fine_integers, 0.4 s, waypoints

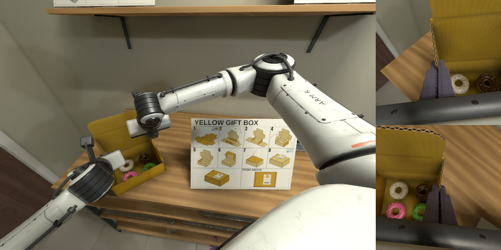R 567 -88 999, 56 -1 -83, -4 -100 -2, 2. L 573 98 967, 83 10 -55, 13 -99 2, 2. Base. Head -29 39. Camera 145 -41 1375, 68 -37 -63, -48 -88 0
56735,-8800,99909,-29945,644,-9264,196,57264,9761,96711,-27215,-1961,-14648,222,0,0,0,-5008,6793

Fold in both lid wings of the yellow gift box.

53145,-9493,96587,-27931,300,-13938,44,54690,9460,94001,-24557,-1551,-18848,0,0,1,-2,-5003,6793
